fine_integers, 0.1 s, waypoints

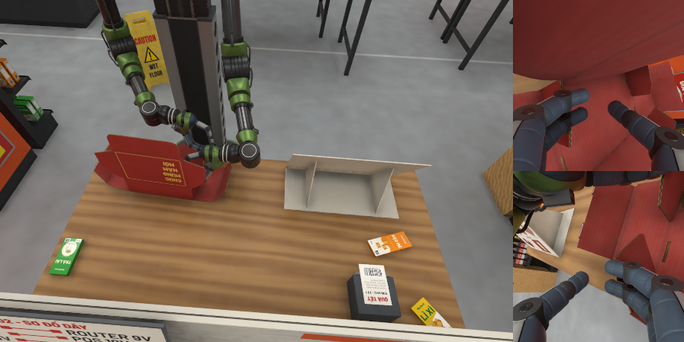R 409 160 110, 38 72 -58, 33 -69 -64, 16, tips 0 -19 146, 12 15 146, -12 13 145. L 549 117 102, 29 -76 -58, -42 -65 63, 20, tips 0 19 145, 12 -18 147, -12 -18 147. Base. Camera 1161 383 955, -61 -2 -80, -7 100 2
40850,15956,10961,-22558,-2012,-6326,1638,0,-1915,14571,1152,1524,14580,-1151,1340,14516,54862,11716,10195,22307,-3405,5777,2002,0,1890,14517,1152,-1799,14682,-1151,-1846,14679,0,0,0

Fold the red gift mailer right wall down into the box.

41056,15956,10654,-22716,-1962,-6396,2459,0,-1935,14578,1151,2450,14832,-1152,2215,14720,54876,11657,9497,22263,-3340,5678,3252,0,1896,14601,1152,-1833,14693,-1152,-4446,14960,32,-56,1
